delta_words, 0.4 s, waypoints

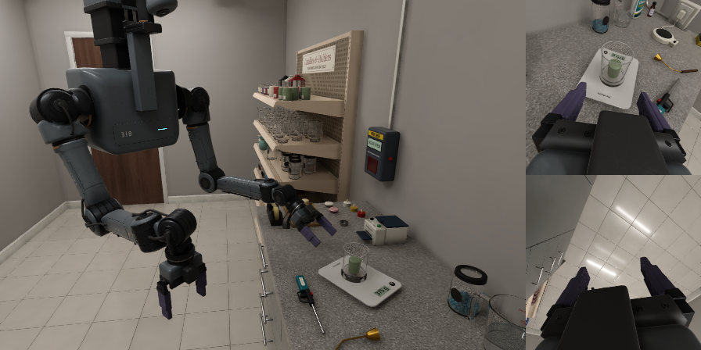R -199 534 641, 0 100 0, -64 0 -77, 94. L 212 519 943, 63 51 -58, -68 0 -73, 94. Base. Camera 598, 0 30 95, 100 0 0

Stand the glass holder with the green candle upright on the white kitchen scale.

R right 0 tipaway 0 L left 2 up 2 away 3 tipaway 0
